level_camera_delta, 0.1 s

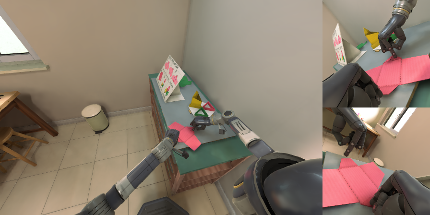R 225 650 449, -31 95 3, -89 -30 34, 0, tips 21 44 80, 18 45 124, 6 43 74, -10 40 66, -22 38 60. L 95 635 361, 21 94 27, -35 32 -88, 0, tips 21 -44 80, 18 -45 124, 6 -43 75, -10 -40 66, -22 -39 59. Base. Camera 675, 0 70 72, 100 0 0

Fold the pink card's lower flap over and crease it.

R499503501500500500500t500500500i499504501m500500500r500499501l500500500 L495515496500500500500t500500500i499498501m500500500r500500500l500500500 B500500500
